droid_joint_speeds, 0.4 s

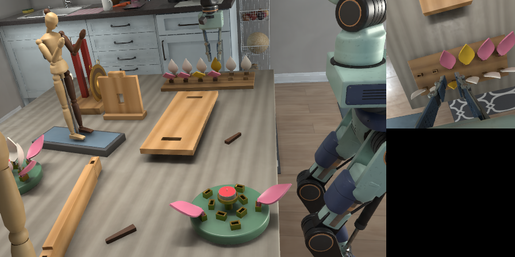R joints 50 53 19 68 -18 62 -119, 510 -398 125, -1 0 -100, 100 -1 -1, 27. Torso joints 375. Base. Camera 297 1102 564, 20 -87 -46, -98 -17 -10

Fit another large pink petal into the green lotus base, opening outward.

[-0.03, 0.20, -0.05, 0.07, -0.05, -0.30, 0.05, 0.80, 0.000, 0.000, 0.000, 0.000]
